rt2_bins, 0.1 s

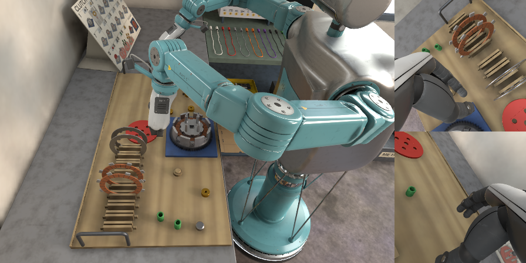R 535 -270 971, 0 0 -100, 91 42 0, 79, tips 15 0 124, 24 94 125, 6 94 125. L 560 138 1013, 11 -47 -88, 1 -88 47, 4, tips 15 -33 124, 16 -61 126, 6 -43 74. Base. Camera 508 676 1552, -8 -69 -72, -100 4 8

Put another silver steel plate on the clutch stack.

0 128 128 128 128 128 128 46 128 128 128 128 128 128 128 128 128 136 127 127 142 125 127 245 128 128 128 128 128 128 128 128 128 128 128 128
